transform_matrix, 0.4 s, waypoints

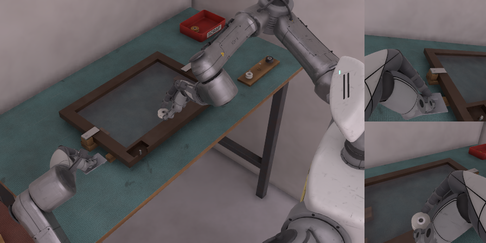R 591 -124 116, 47 34 -81, 59 -81 0, 17, tips 15 26 134, 17 71 136, 7 48 68, -11 46 60. L 673 133 106, -17 -72 -67, -97 23 0, 0, tips 17 -40 134, 17 -60 135, 7 -49 68, -11 -47 61. Base. Camera 66 716 1003, 35 -64 -69, -87 -48 0
right matrix: 0.655 0.588 0.474 0.591 0.477 -0.809 0.344 -0.124 0.586 0.001 -0.810 0.116; gripper: 0.017; thumb: 0.015 0.026 0.134; index: 0.017 0.071 0.136; middle: 0.007 0.048 0.068; ring: -0.011 0.046 0.060
left matrix: -0.151 -0.974 -0.170 0.673 -0.654 0.227 -0.722 0.133 0.742 0.003 -0.671 0.106; gripper: 0.000; thumb: 0.017 -0.040 0.134; index: 0.017 -0.060 0.135; middle: 0.007 -0.049 0.068; ring: -0.011 -0.047 0.061
base: 0.000 0.000 0.000

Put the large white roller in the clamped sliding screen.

right matrix: 0.692 0.593 0.411 0.601 0.512 -0.805 0.300 -0.038 0.509 0.003 -0.861 0.102; gripper: 0.002; thumb: 0.016 0.039 0.131; index: 0.018 0.060 0.133; middle: 0.007 0.048 0.069
left matrix: -0.151 -0.974 -0.170 0.673 -0.654 0.227 -0.722 0.134 0.742 0.003 -0.671 0.106; thumb: 0.017 -0.048 0.132; index: 0.019 -0.053 0.133; middle: 0.007 -0.048 0.068
